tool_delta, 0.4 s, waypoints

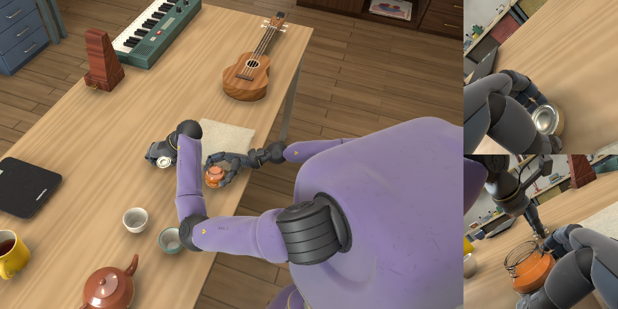R -19 936 697, -64 36 -68, -73 0 69, 59, tips 17 3 106, 26 77 107, 7 77 107. L -189 947 757, -1 100 0, 99 1 -16, 42, tips 17 -12 106, 26 -70 106, 7 -70 106. Camera 962, 2 77 64, 100 -3 0

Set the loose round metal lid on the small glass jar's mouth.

R500500500500500500499t500500500i500496500m500503500 L500499497501500501485t502467491i500525492m500515497
